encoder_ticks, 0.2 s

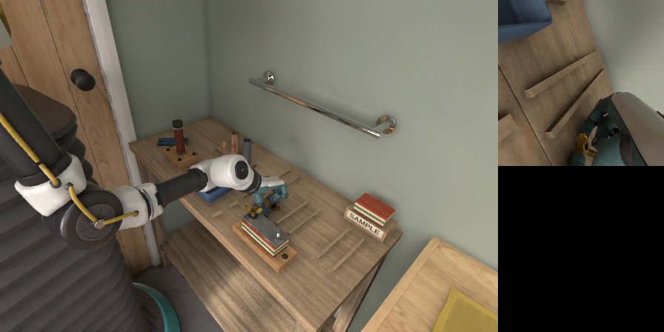R joints 2 10 76 -18 -38 2, 462 -378 -1, 6 -43 -90, 100 5 4, 10, tips 17 28 106, 18 64 108, 6 43 74, -10 41 66, -21 39 60. Torso joints 429. Base. Camera -67 -632 572, 68 44 -59, 57 -82 4
2073,2160,2918,1842,1611,2075,10,17,28,106,18,64,108,6,43,74,-10,41,66,-21,39,60,429,0,0,2048

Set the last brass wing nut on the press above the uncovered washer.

2073,2160,2916,1841,1613,2076,6,17,31,106,18,59,108,6,44,73,-10,40,66,-21,39,60,429,0,0,2048
